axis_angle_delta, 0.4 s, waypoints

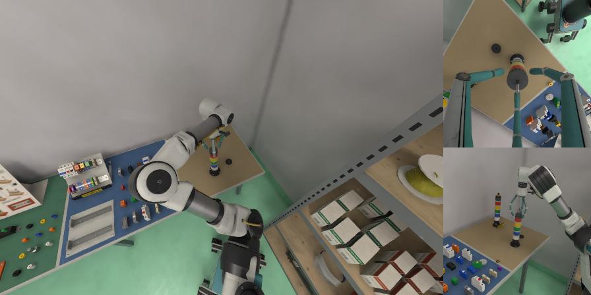R 313 -544 259, 0 0 -100, 59 81 0, 66, tips 0 -39 199, 34 20 199, -34 20 199. Base. Head -74 53. Camera 130 -78 948, 17 -58 -80, -96 -28 0

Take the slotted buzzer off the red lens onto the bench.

position: 0.0 0.0 0.0; gripper: 4.3; thumb: 0.0 1.2 0.0; index: -1.1 -0.7 0.0; middle: 1.1 -0.7 0.0
base: 0.0 0.0 0.0
